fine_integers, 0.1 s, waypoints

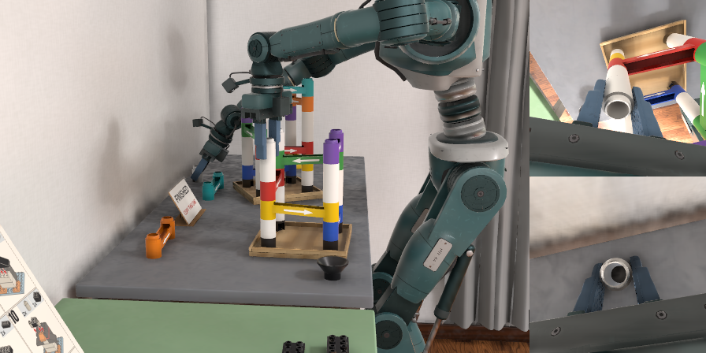R 681 -283 21, 54 0 -84, 0 -100 0, 31. L 388 364 216, 0 0 -100, -51 -86 0, 31. Base. Camera 217 1796 486, 12 -97 -22, -99 -12 -1
68131,-28279,2061,30117,3,8915,3116,38806,36431,21576,30295,-8272,26,3080,0,0,0

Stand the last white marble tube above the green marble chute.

68119,-28211,2063,30070,-182,8888,60,38798,36439,21473,30336,-8189,34,4480,-35,2,-1
